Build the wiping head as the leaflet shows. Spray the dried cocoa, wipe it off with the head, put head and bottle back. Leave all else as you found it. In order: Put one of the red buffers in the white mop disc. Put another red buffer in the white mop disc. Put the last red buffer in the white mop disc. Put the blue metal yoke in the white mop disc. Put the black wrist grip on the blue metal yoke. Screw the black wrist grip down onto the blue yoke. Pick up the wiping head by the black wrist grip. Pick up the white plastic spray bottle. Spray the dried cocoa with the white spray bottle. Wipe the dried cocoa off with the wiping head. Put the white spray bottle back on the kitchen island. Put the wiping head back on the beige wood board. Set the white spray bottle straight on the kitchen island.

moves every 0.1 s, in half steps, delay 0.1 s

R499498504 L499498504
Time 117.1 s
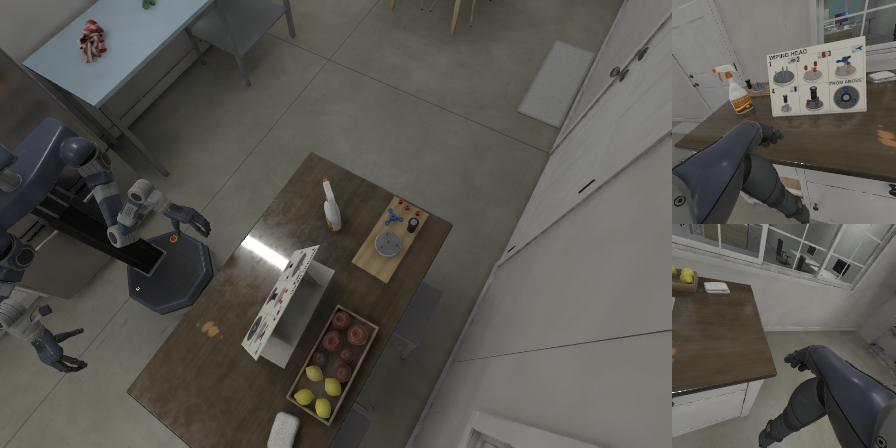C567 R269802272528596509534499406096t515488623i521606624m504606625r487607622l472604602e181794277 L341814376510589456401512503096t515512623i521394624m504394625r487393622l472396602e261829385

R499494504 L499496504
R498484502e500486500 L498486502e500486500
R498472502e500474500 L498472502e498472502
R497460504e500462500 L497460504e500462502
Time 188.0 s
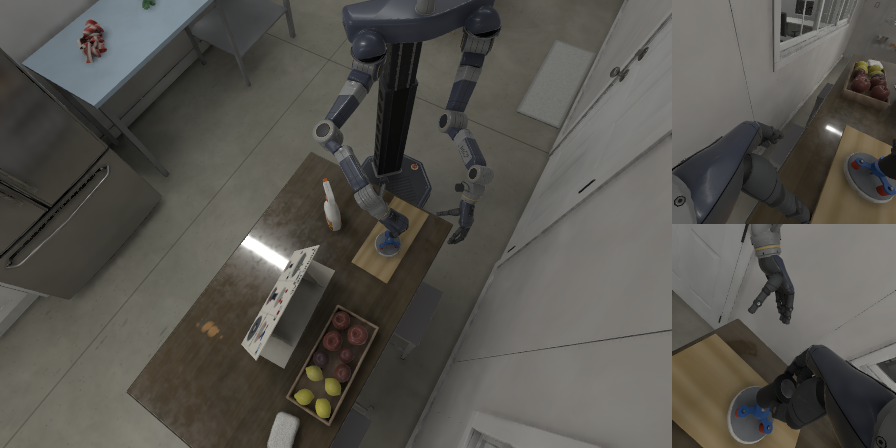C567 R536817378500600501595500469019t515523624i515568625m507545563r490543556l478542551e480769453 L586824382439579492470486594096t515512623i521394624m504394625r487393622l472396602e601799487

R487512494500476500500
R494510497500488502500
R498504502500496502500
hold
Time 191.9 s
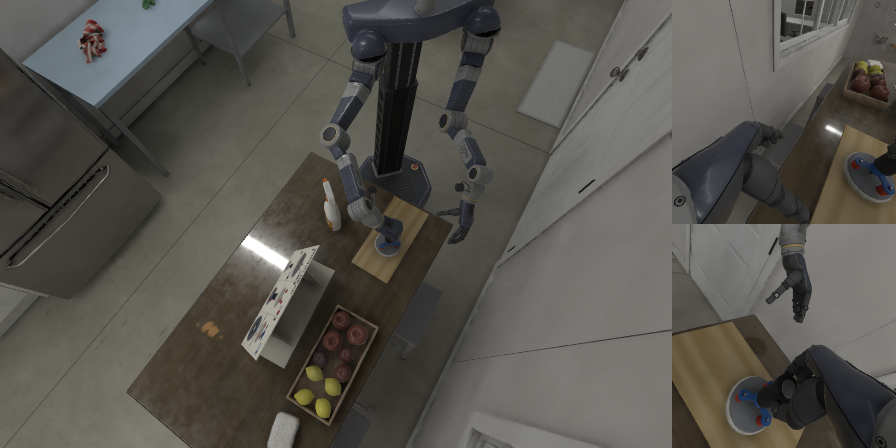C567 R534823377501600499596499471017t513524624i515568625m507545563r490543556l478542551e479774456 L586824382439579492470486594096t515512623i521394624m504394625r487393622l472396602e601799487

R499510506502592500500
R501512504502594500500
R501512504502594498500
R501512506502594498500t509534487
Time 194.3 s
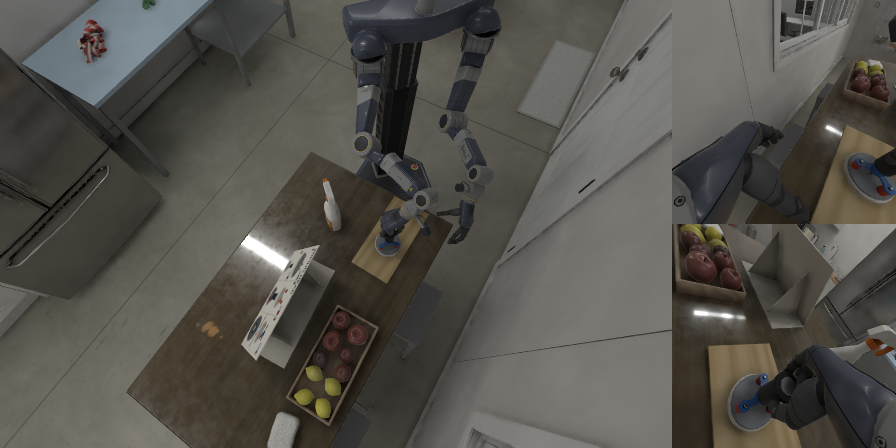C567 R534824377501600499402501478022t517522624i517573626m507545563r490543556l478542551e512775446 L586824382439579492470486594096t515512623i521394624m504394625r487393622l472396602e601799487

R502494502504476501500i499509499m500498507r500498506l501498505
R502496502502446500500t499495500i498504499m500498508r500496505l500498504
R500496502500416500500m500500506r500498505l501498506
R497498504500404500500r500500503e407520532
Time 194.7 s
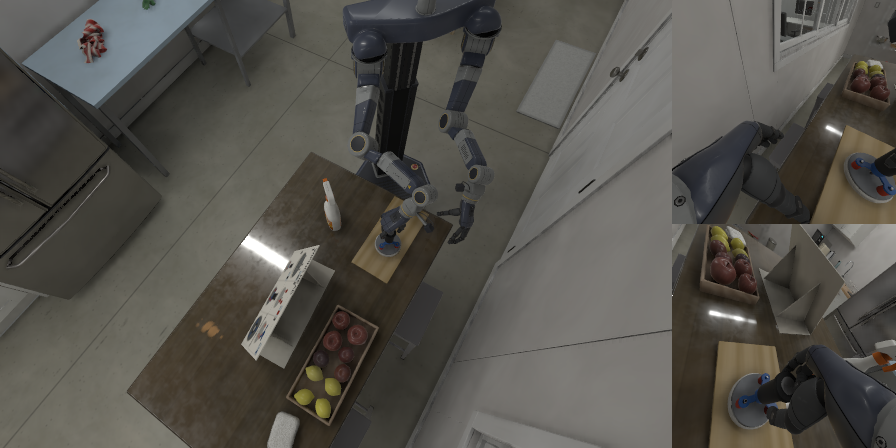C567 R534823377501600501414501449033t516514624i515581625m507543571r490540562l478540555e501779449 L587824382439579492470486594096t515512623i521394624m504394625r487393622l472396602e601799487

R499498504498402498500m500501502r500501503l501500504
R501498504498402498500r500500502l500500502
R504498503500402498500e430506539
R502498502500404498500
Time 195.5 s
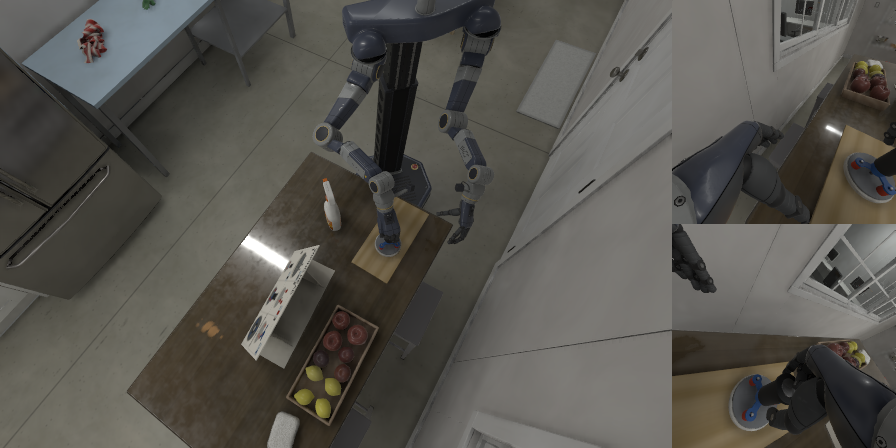C567 R534823377500600501542501409033t516513624i515580625m507544574r490540566l479539560e474779461 L586824382439579492470486594096t515512623i521394624m504394625r487393622l472396602e601799487

R500498500500418498500
R502496500500416498500
R502498502500412498500
R502498502498414498500
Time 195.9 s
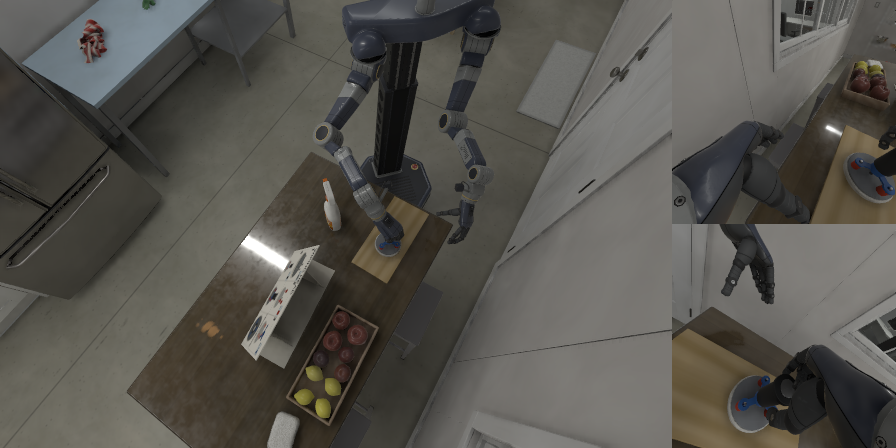C567 R534823377500600502588501452033t516513624i515580625m507544574r490540566l479539560e481776455 L586824382439579492470486594096t515512623i521394624m504394625r487393622l472396602e601799487

R504496503498446498500e546468462
hold
hold
hold
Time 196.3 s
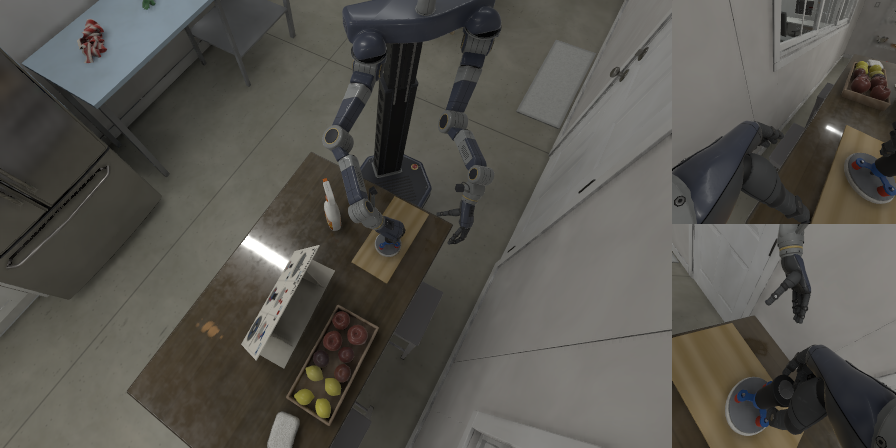C567 R534823376501600501598499482033t516513624i515580625m507544574r490540566l479539560e486772451 L586824382439579492470486594096t515512623i521394624m504394625r487393622l472396602e601799487

hold
hold
R504500503500498502500t499505500i500495500
R501502504498498502500
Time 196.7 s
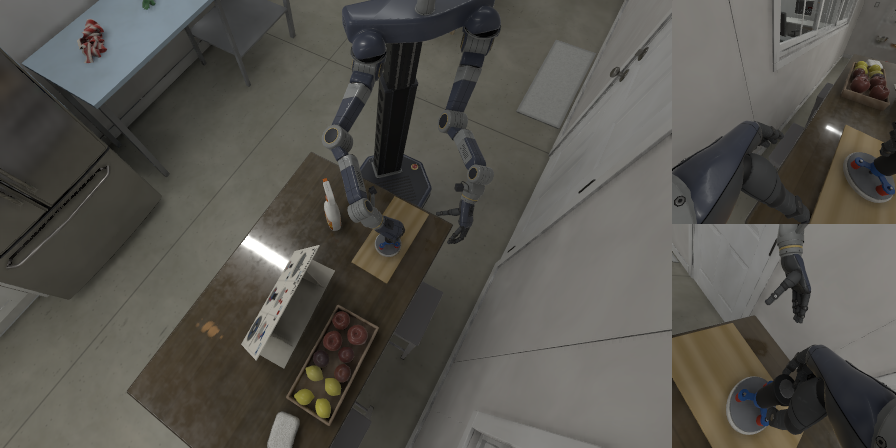C567 R534823377501600501598499482033t516514624i515580625m507544574r490540566l479539560e486772451 L586824382439579492470486594096t515512623i521394624m504394625r487393622l472396602e601799487

R499500506498500502500t500505500i500495500
Rt500504500i500496500
Rt500503500i500496500
Rt500503500i500496500
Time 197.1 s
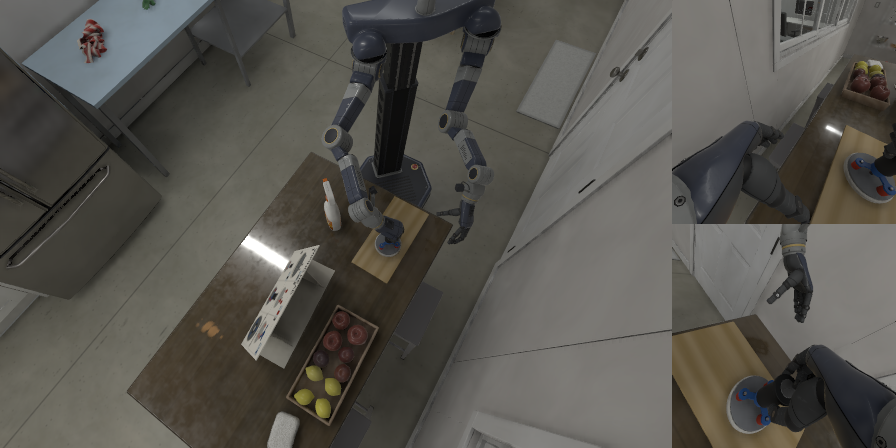C567 R534823377500600500599500483024t515520624i515573625m507544574r490540566l479539560e485773451 L586824382439579492470486594096t515512623i521394624m504394625r487393622l472396602e601799487

R504498503500502500500t500503500i500496500
Rt500504500i500496500
R501500504498522500500t500499500i500496500
R499504504498558502500t500505499i500495499
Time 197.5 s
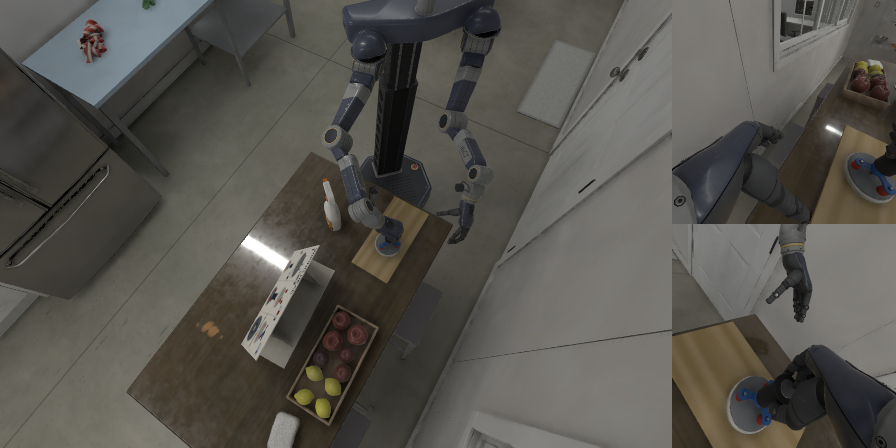C567 R534823377500600500598500480020t515521624i515570625m507544574r490540566l479539560e483774453 L586824382439579492470486594096t515512623i521394624m504394625r487393622l472396602e601799487

R499508504500584502500t502519495i503483495m500500498r500500498l500501498
R499510504500592500500t503531490i504471489m500500497r500500497l501500497
R499510504500592500500t504533488i505468487m500500497l501501497
R499510504500592500500t504533489i506467487m500500497r500500497l501501497
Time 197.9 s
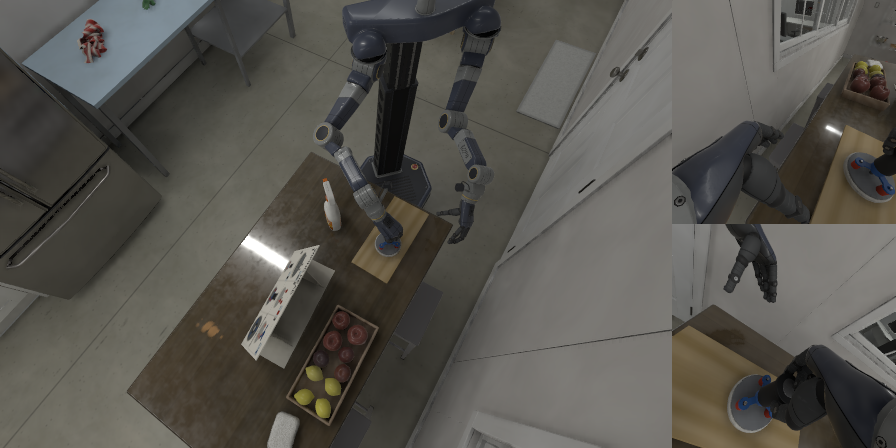C567 R534824377500600500568500426017t514524623i514569625m507544571r490541563l479539557e474779461 L586824382439579492470486594096t515512623i521394624m504394625r487393622l472396602e601799487

R499512504500592500500m500500497r500500497
R499514504502592500500m500500497l500500498
R499514504502594500500m500500497r500500497l500500498
R499514504502594502500
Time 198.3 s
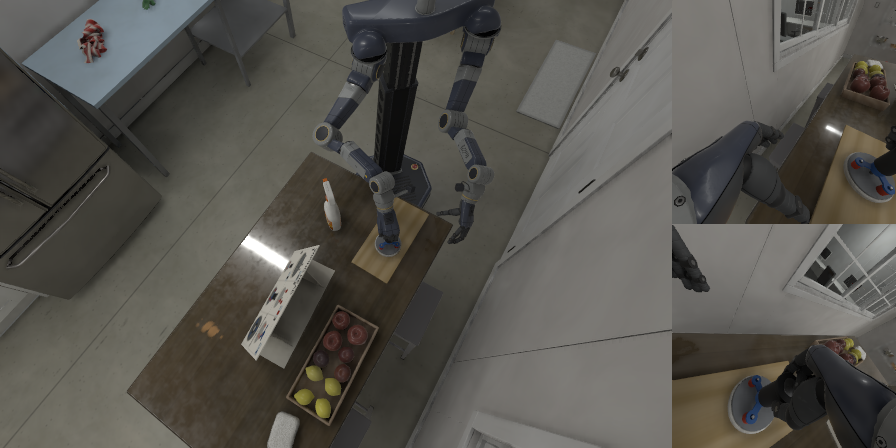C567 R534824377501600499505499400016t513525624i517569625m507544568r490540560l479540554e479783460 L586824382439579492470486594096t515512623i521394624m504394625r487393622l472396602e601799487

R499514504504594503500t507532488i504467486m500500497r500501497l500501498
R499514504504594503500
R499514506502594502500
R499514506502594500500m500501498r499501499l500501499
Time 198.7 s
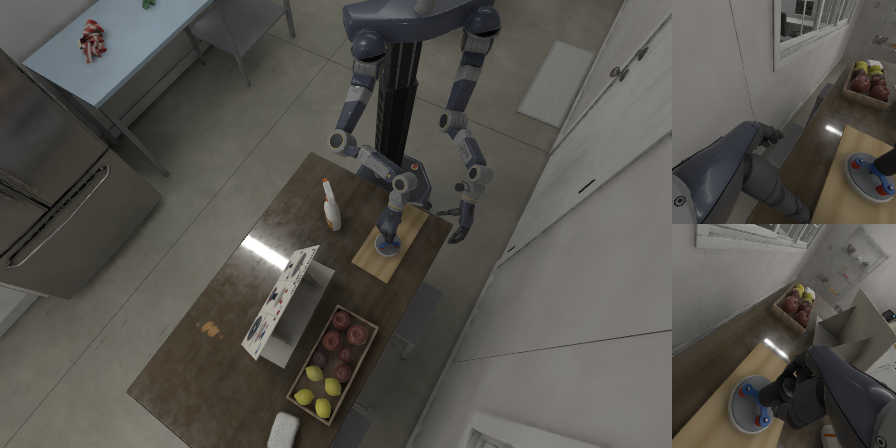C567 R534824376501600499438499421016t514525624i516569625m507544565r490541557l479541552e496782452 L586824382439579492470486594096t515512623i521394624m504394625r487393622l472396602e601799487

R499514506504594501500
R501514506504584501500
R501514508504550501500i504468487r500501499l500500499
hold
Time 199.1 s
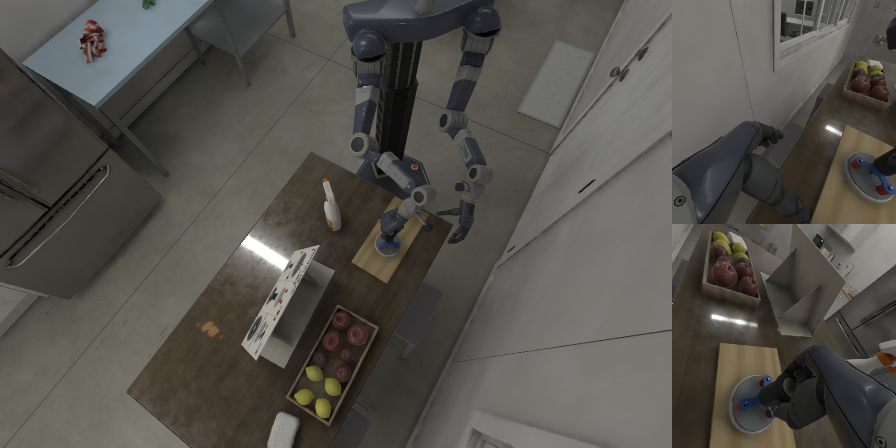C567 R534825376500600498404500473017t514525624i516569625m507545563r490542557l478542551e513778447 L587824382439579492470486594096t515512623i521394624m504394625r487393622l472396602e601799487

hold
R501514506t507531489i502466486
R500500502500500500500t505523493i499475491
R501504504502500500500t501507499i500492499
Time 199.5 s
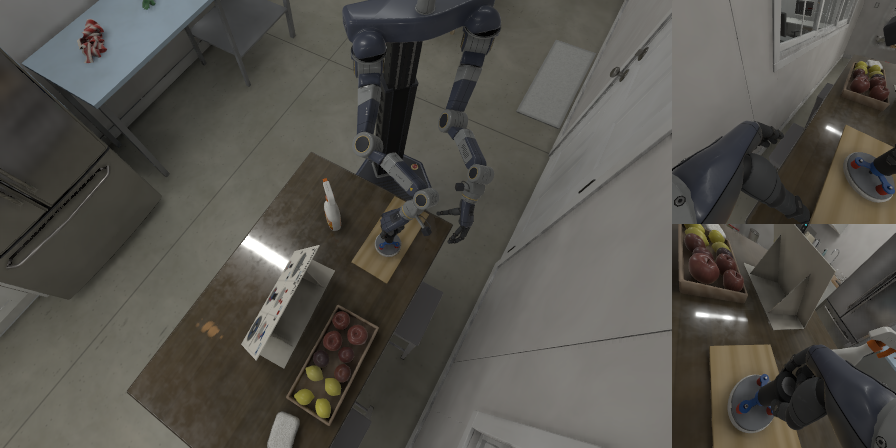C567 R534824376500600498403500476017t515525624i516569625m507545563r490543556l478542551e513777447 L586824382439579492470486594096t515512623i521394624m504394625r487393622l472396602e601799487

R503510508504500501500t498500500i504501501
R503506508t499498499i504502500
R503504506t499497500i502503500
R501498506t499495500i501503500m500500501r500500501l500500501
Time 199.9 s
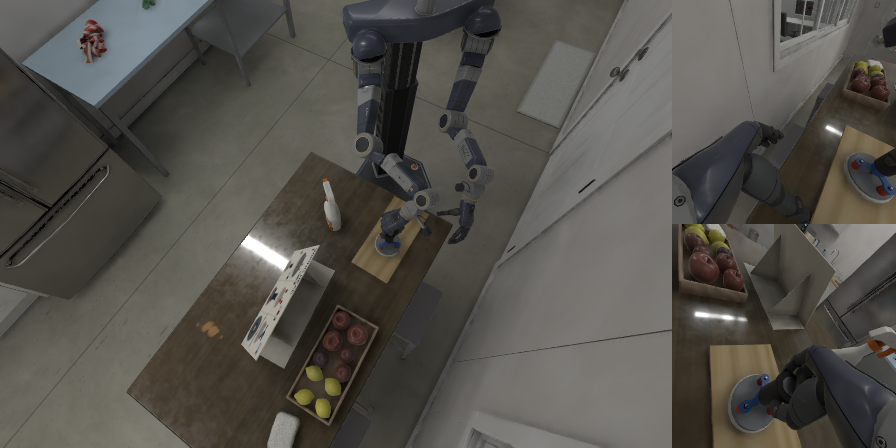C567 R534825377500600499403500476020t515523623i519572626m507545563r490543556l478542551e513778447 L586824382439579492470486594096t515512623i521394624m504394625r487393622l472396602e601799487

R501494506502498500500t500491501i499509500m500500502r500499502l500499501
R501492504502490500500i497509500m500498508r500498506l501498505
R501490504504474501500i497504500r500499504l501497505
R499492504502442498500i497500500m499499507l501499505
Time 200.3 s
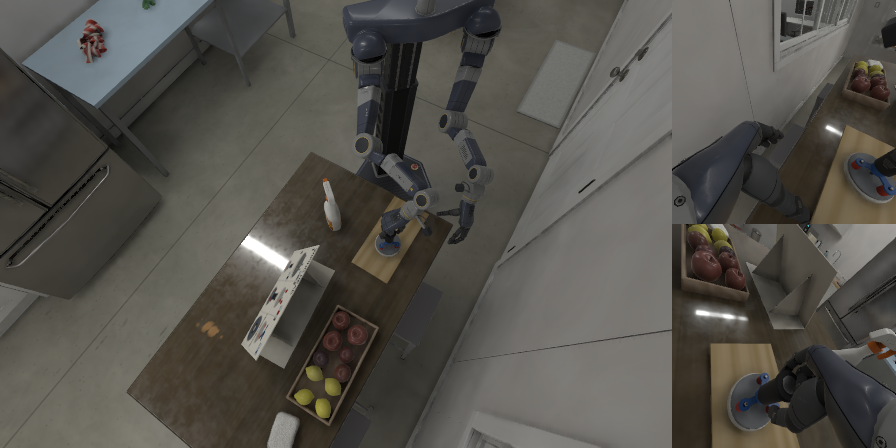C567 R534824377500600501405500470032t514515624i518581626m507543568r490541560l478540554e511778447 L586824382439579492470486594096t515512623i521394624m504394625r487393622l472396602e601799487

R497494504500414498500m499500504r500498503l500500504e416528527
R497496506500404498500r500498503
R499496506500402498500r500499503e416518537
R501498504500402498500r500500502l501500501
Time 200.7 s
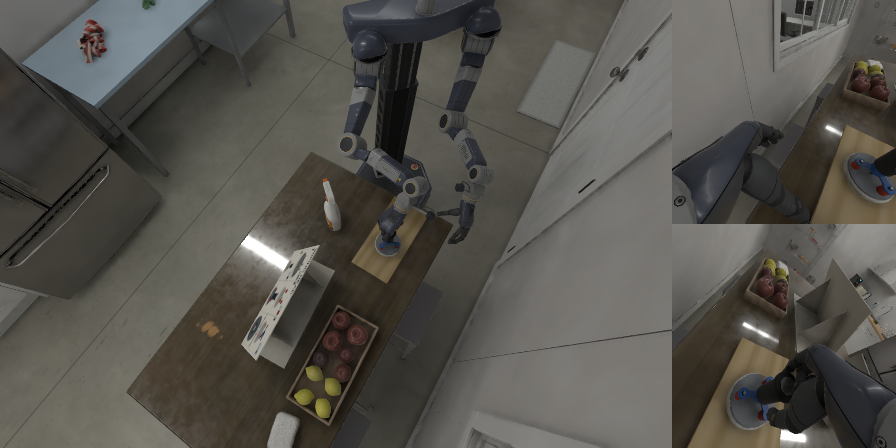C567 R534823377500600502442501419033t514514624i515580626m506543573r490539564l478539559e491784455 L586824382439579492470486594096t515512623i521394624m504394625r487393622l472396602e601799487

R504498503500402498500m500500501
R504500503500402498500r500501501e443500533
R502498502500404498500r500501501
R500496502499410496500
